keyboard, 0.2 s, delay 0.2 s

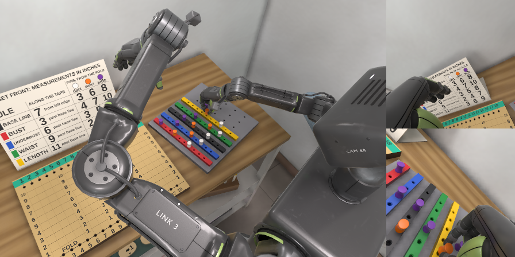R 121 925 772, 0 100 0, -74 0 68, 1, tips 16 35 124, 18 57 126, 7 45 63, -10 43 56, -22 42 51. L -92 558 581, 0 100 0, 74 0 -67, 96, tips 15 12 123, 21 -106 124, 4 -106 125, -13 -107 122, -28 -104 102. Base. Camera 988, 6 81 59, 100 -7 0

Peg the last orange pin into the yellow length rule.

R> f8 x1
